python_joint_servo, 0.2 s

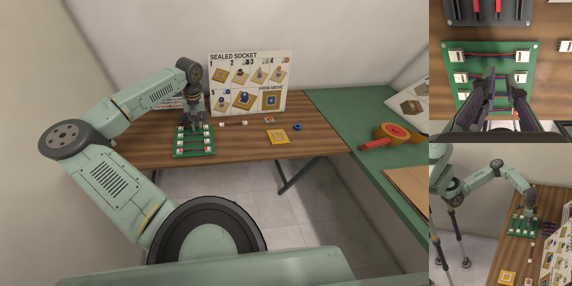R joints -57 96 84 105 82 95 131, 709 31 849, -1 0 -100, 0 -100 0, 17. Torso joints 604. Base. Camera 230 -7 1325, 60 -6 -79, -9 -100 0
arm.servo_j([-0.992, 1.672, 1.460, 1.840, 1.433, 1.655, 2.281])
arm.gripper.move(0.017)
torso.move(0.604)
base.move(0.000, 0.000, 0.000)

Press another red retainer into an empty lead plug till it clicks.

arm.servo_j([-0.909, 1.674, 1.483, 1.620, 1.462, 1.655, 2.420])
